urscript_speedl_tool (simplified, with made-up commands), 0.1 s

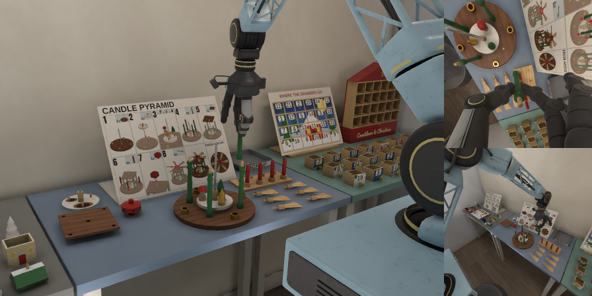R 67 319 1218, -2 100 7, -23 -7 97, 6, tips 0 -16 175, 30 98 175, 0 13 178, -30 96 176. Camera 534, 1 30 95, 100 -3 0

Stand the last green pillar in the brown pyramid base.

speedl(in_tool([0.172, -0.115, 0.044, 0.00, 0.00, 0.00]), a=5)
rq_move(255)
set_thumb([0.000, 0.000, 0.000])
set_index([0.000, 0.000, 0.000])
set_middle([0.000, 0.000, 0.000])
set_ring([0.000, 0.000, 0.000])
